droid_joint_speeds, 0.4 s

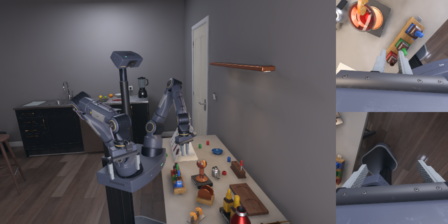R joints -5 -20 -26 111 -28 81 13, 239 -411 328, 0 0 -100, -50 -87 0, 110. L joints -10 23 26 119 -34 54 28, 346 62 212, 5 -3 -100, -51 -86 0, 25. Torso joints 575. Base. Camera 759 -1059 808, -41 88 -26, 91 41 -4

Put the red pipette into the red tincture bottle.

[0.00, 0.00, 0.00, 0.00, 0.00, 0.00, 0.00, 0.00, 0.28, 0.06, -0.23, -0.45, -0.01, 0.04, -0.18, 0.74, 0.000, 0.000, 0.000, 0.000]
